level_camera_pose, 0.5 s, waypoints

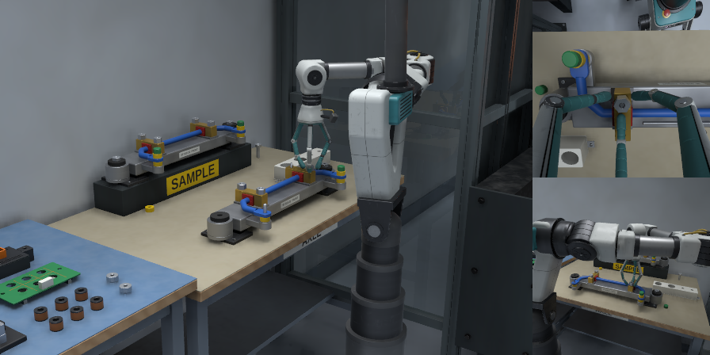R 140 713 2229, 0 100 1, -92 0 -40, 37, tips 0 -25 200, 22 13 199, -22 13 199. Base. Camera 1648, 0 32 95, 100 0 0
R535678807500600501408500460037t500500500i500500500m500500500 B500500500

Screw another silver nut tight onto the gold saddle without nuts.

R535678807500600500418500443038i499500500
